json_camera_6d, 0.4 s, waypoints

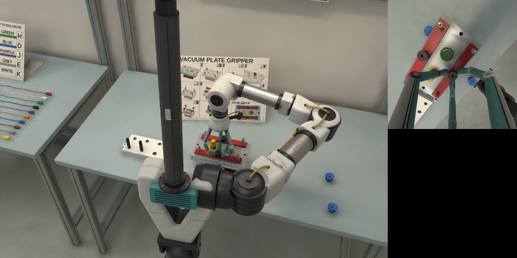R 97 93 1555, 2 73 68, -21 67 -71, 26, tips 0 -18 199, 19 10 199, -16 9 200. Base. Camera 1246, -2 -73 -68
{"arm": {"position": [0.097, 0.093, 1.555], "rotation": [0.978, 0.128, -0.167, -0.209, 0.670, -0.712], "gripper": 0.026, "thumb": [0.000, -0.018, 0.199], "index": [0.019, 0.010, 0.199], "middle": [-0.016, 0.009, 0.200]}, "base": [0.000, 0.000, 0.000]}

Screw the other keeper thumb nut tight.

{"arm": {"position": [0.097, 0.093, 1.554], "rotation": [0.662, 0.502, -0.556, -0.749, 0.462, -0.475], "gripper": 0.021, "thumb": [0.000, -0.018, 0.199], "index": [0.012, 0.007, 0.199], "middle": [-0.015, 0.010, 0.200]}, "base": [0.000, 0.000, 0.000]}
